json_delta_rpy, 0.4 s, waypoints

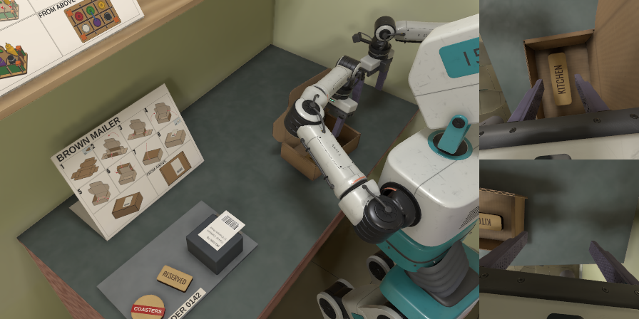R 499 -241 137, 0 1 -100, 12 -99 -1, 128. L 459 2 94, -2 26 -97, 99 11 0, 64. Base. Camera -247 830 1130, 56 -39 -74, -58 -82 0

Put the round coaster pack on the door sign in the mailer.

{"right": {"position": {"x": 0.1, "y": 0.1, "z": 0.0}}, "left": {"position": {"x": -13.6, "y": 83.2, "z": 43.0}, "rotation": {"roll": 0.1, "pitch": 0.1, "yaw": 0.1}}, "base": {"forward": 0.0, "left": 0.1, "turn_left": 0.0}}
